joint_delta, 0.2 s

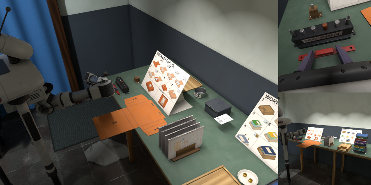R joints 35 100 -103 125 -139 88 109, 766 132 822, 76 -16 -62, -20 -98 0, 64. Torso joints 525. Base. Camera 67 -1218 1808, 46 68 -57, 80 -60 -6

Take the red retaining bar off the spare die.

R506509516503515502491500
